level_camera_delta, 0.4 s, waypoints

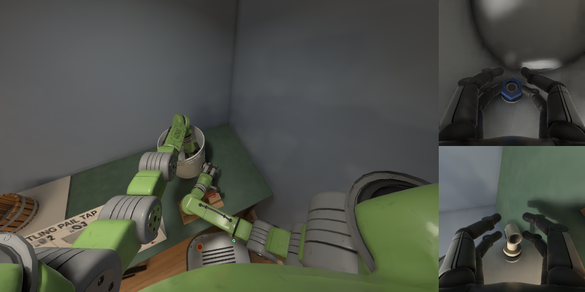R -36 750 369, 33 43 84, -17 90 -40, 36, tips 18 -25 147, 18 26 147, -18 27 146, -18 -27 147. L -130 749 415, 24 89 -40, 37 29 88, 27, tips 18 21 147, 18 -21 146, -18 -23 147, -18 23 147. Base. Camera 816, 0 82 58, 100 0 0

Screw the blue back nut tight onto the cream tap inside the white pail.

R501500501485500507482t500509500i500489499m500489499r500511499 L500500500500500500501t500500500i500500500m500537482r500463482 B500500500
